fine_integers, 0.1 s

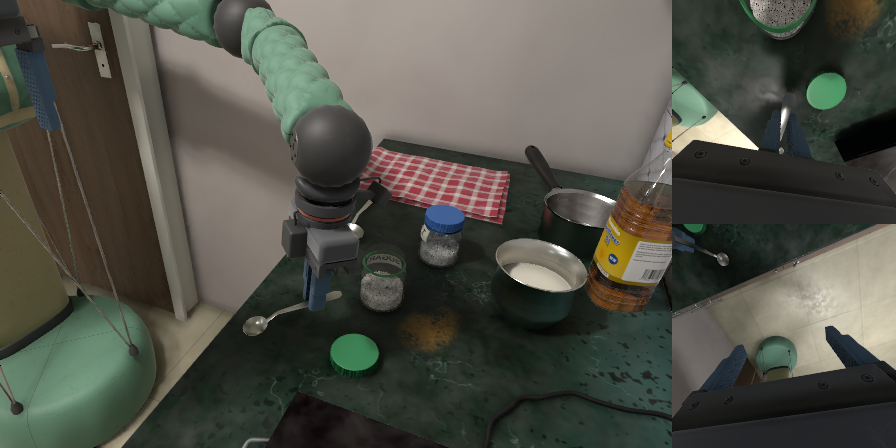R 769 -278 314, 0 0 -100, 0 -100 0, 110. L 983 -72 70, -5 -7 -100, 79 -62 0, 10. Camera 1224 -464 480, -40 74 -54, 87 49 3
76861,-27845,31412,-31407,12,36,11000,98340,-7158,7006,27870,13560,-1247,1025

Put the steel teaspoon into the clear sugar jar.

76830,-27858,31427,-31415,12,19,11000,99139,-5954,11149,28444,13837,798,39
